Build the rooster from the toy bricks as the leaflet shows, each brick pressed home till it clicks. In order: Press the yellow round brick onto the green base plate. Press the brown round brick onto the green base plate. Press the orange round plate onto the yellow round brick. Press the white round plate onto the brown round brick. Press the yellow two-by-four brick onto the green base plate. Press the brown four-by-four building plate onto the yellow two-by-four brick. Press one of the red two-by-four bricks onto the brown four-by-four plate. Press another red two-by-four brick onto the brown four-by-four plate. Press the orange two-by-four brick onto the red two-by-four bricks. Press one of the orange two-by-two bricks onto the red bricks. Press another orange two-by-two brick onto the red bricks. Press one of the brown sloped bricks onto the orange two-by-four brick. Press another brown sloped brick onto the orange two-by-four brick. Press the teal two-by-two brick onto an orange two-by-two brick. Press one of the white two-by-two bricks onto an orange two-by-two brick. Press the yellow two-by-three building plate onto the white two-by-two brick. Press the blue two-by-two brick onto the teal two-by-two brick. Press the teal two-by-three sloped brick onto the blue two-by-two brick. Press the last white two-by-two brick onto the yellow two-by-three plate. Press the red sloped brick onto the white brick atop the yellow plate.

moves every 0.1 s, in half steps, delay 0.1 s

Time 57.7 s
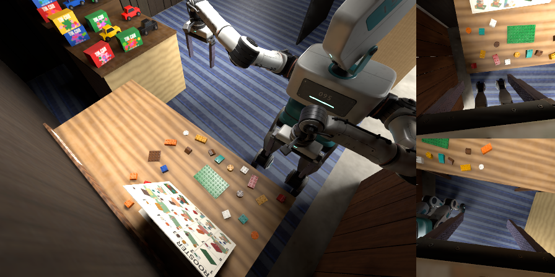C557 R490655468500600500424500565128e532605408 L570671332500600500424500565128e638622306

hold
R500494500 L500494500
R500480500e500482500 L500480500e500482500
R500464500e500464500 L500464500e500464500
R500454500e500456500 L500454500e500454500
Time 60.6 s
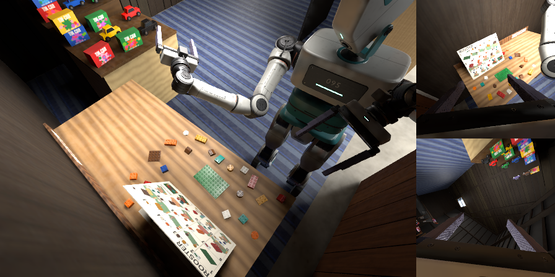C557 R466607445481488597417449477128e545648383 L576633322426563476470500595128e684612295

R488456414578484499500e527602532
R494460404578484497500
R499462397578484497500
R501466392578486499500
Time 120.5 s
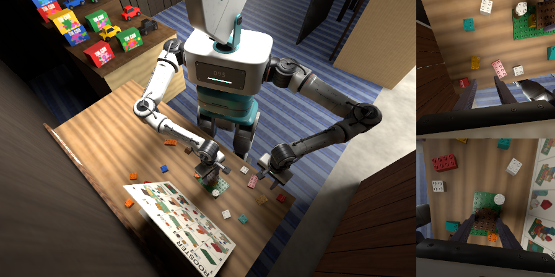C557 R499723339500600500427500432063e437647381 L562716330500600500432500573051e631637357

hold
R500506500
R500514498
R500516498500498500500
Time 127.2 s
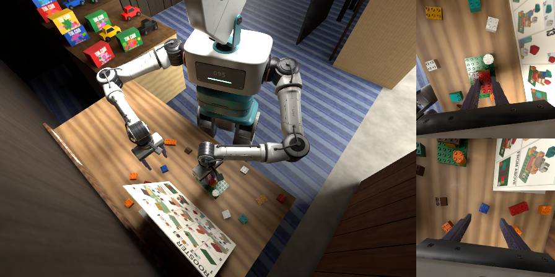C557 R434716357500600500427500431084e393640420 L497721336500600500426500433030e572649337

L500500500
hold
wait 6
L500502500
L500508502
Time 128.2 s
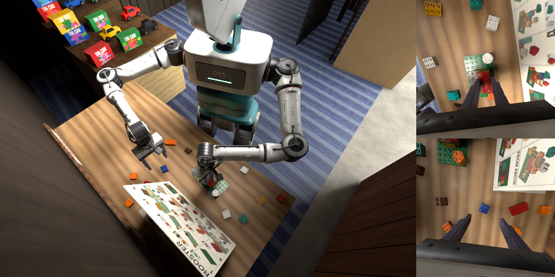C557 R434716357500600500427500431084e393640420 L496721336500600501427500431030e572650337

L500514502
L502520500
L506524499
L508532498
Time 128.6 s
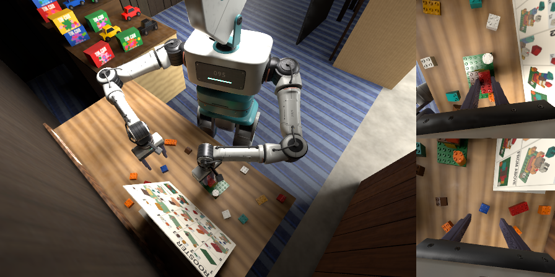C557 R434716357500600500427500431084e393640420 L496723336500600500427500431030e572651337

L510540499500502498500
L510536499
hold
hold
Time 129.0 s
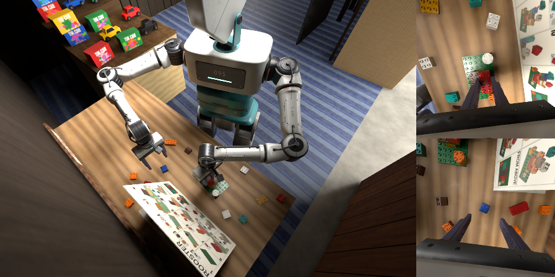C557 R434716358500600500427500431084e393640420 L496724336498600500427499431030e572651337

L506518499
L502504500501500496521
L502500500
hold
hold
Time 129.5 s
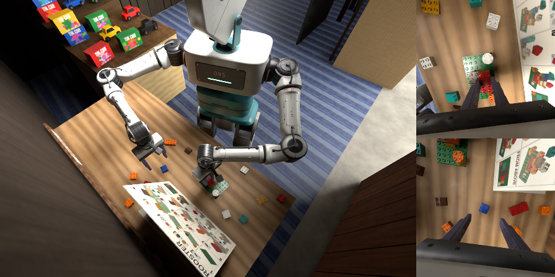C557 R434716357500600500427500431084e393640420 L496724336500600501427500431030e572652337

hold
L498500500
R497502497500498500500 L498496500
R488504478495488497500 L500476500e503482495
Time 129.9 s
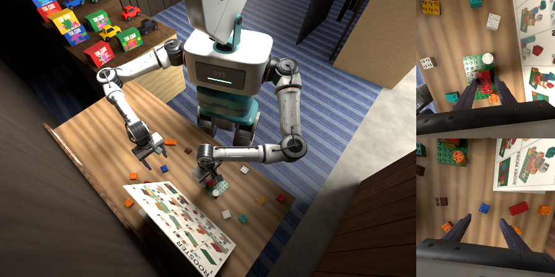C557 R434716357500600500427500431084e393640420 L497724336500600500427500431051e571651337

R478510456491476490500 L506456500e511474493
R464516431487462483500 L532456496e533476494
R453518411484450477500 L564468494e563482496
R453518411483450475500 L596484488e600490503
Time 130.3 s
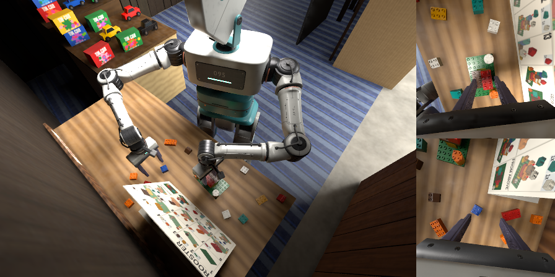C557 R429718348508600495440501420084e393642419 L499717336500600500427500431051e574647336

R460516424486458479500 L616498487e617492514
R472510445490470484500 L627504488e622490525
R483506467494480491500 L628504490
R492502485497490497500 L627504488
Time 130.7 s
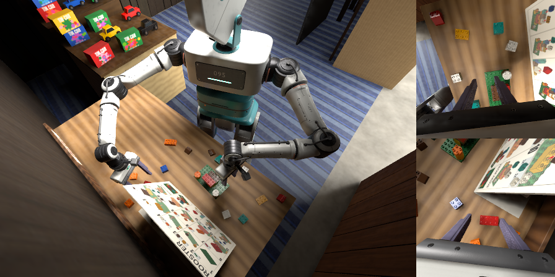C557 R420721332527596492468501405084e398646412 L524715333500600500427500431051e599645339

L625504487
L617504489
L603502490500500500500
L575500493
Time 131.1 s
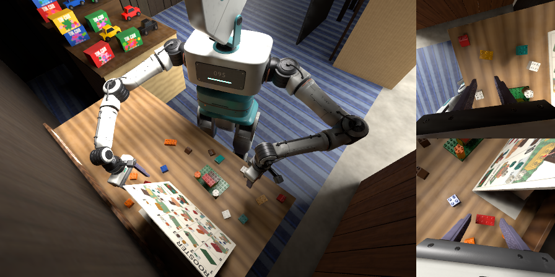C557 R420721330529595492473500404084e399646410 L551716331500600500427500432051e623642351

L545502497
L520502497
hold
hold
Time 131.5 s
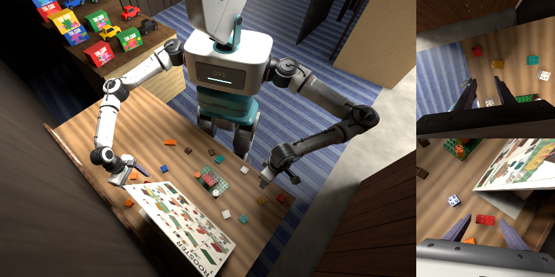C557 R419721330528596492473500404084e399646410 L562716330499600500427499432051e632640359

hold
hold
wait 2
R500524498
R500544498
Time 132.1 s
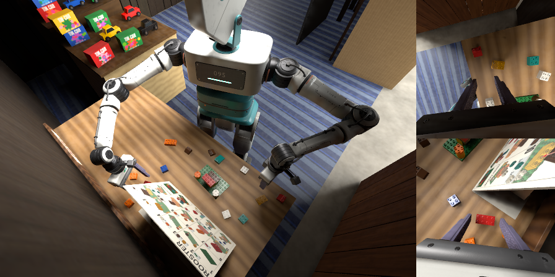C557 R419721330528596492473500404084e399646410 L562716330500600500427500432051e631640358

R500542500
R500528498
R500518500
R500512500500500500460
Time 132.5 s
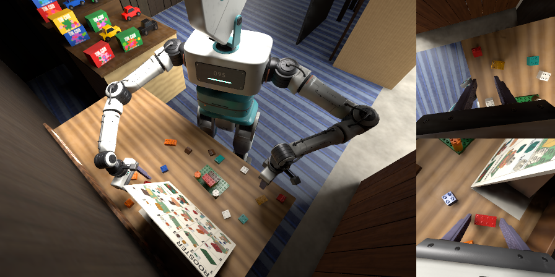C557 R419730330529596492473500404084e401650409 L562716330500600500427500432051e631640358

R500506500500500500460
R502502500500500500460
R500500500
hold
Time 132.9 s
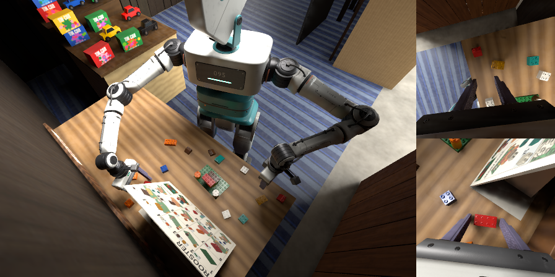C557 R419731330529596492473500404084e401651409 L562716330500600500427500432051e631640358

R500500500500500500460
R500496500500500500490
R503476505500500500490
R510456516500500500490
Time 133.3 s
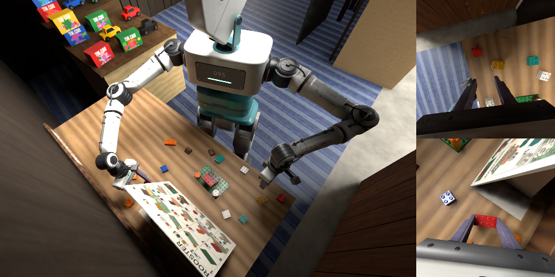C557 R419731330528596492473500404063e401651409 L562716330500600500427500432051e631640358

R530452546e464472546
R550460576e457472565
R570472589
R585482584501498498500
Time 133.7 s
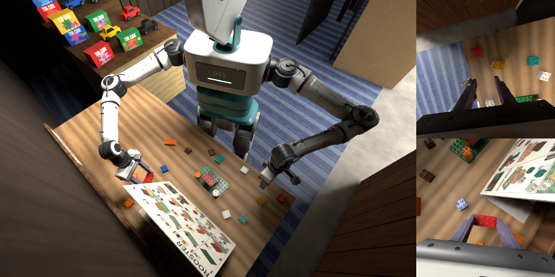C557 R426722339528596491472499404063e394646418 L562716330500600500427500432051e631640358

R602488561501492498500
R616488532502482500500
R623486506502464500500
R623486489502448500500e549504409
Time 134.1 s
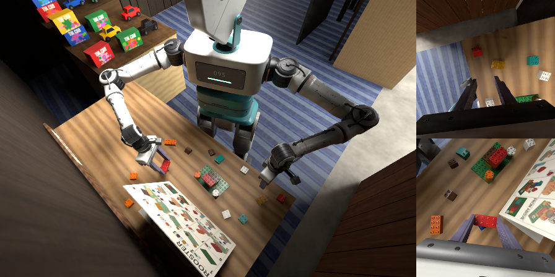C557 R447718353528596493479500402063e392645423 L562716330500600500427500432051e631640358

R623488479500440498500e563500399
R622490475500438498500e576500400
R619492474500438500500
R617496472498440500500
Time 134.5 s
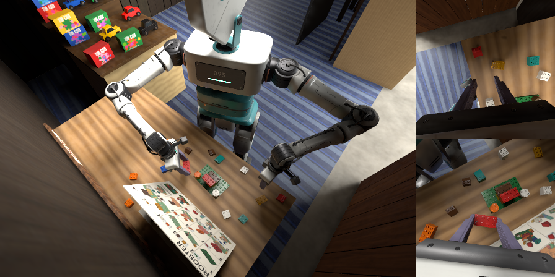C557 R471716350529596505516500401063e406646401 L562716330500600500427500432051e631640358

R607500475498444499500
R595502478498450499500
R568502485498464499500
R541504492500480500500
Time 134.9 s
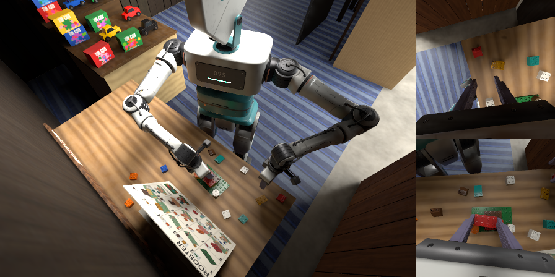C557 R498715344523595518561500421063e429647384 L562716330500600500427500432051e631640358

R517502496500492500500
hold
R500500498
hold
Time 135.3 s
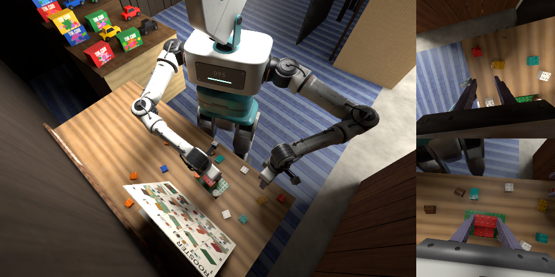C557 R503716343521596521568500427063e435647382 L562716330500600500427500432051e631640358

hold
hold
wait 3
R500512500500498500500
R500522498e502506501
